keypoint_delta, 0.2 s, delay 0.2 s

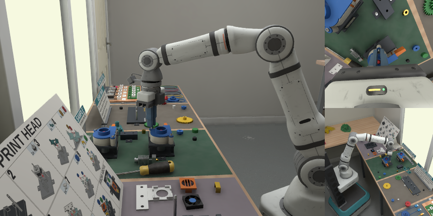R -35 346 896, 0 100 1, 49 -1 87, 8. Camera 1244, 0 31 95, 100 -1 0

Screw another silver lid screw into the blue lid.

R500510500500499510501499490
